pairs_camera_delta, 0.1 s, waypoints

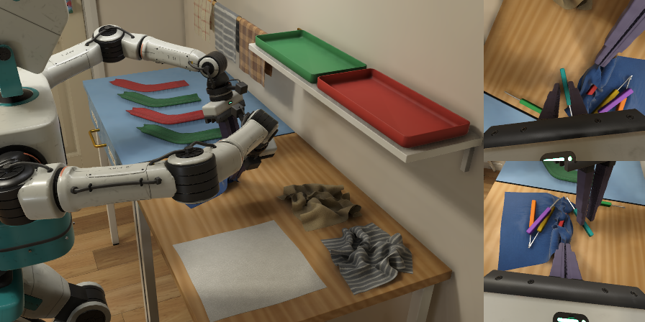R -19 32 1431, -24 42 87, 92 -19 35, 2. L -15 -19 1524, 24 91 35, -54 42 -72, 21. Base. Camera 1554, 0 -87 -50

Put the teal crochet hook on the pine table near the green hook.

R: position x=+0 y=+0 z=+0 rotation rx=+0.0 ry=+0.0 rz=+0.0 grip=-2 | L: position x=-1 y=+2 z=+1 rotation rx=-4.2 ry=+2.1 rz=-5.5 | base forward=+0 left=+0 turn_left=+0.0
